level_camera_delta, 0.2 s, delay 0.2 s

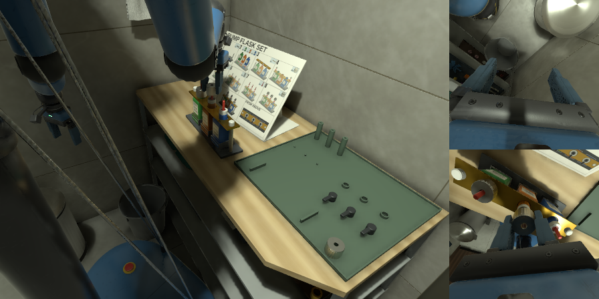R -32 390 835, 0 100 0, 93 0 -36, 38. L -579 608 842, 0 100 0, -92 0 40, 94. Base. Camera 1290, 2 61 79, 100 -2 0

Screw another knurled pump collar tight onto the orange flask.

R501517500500500500491 L500500500 B500500500
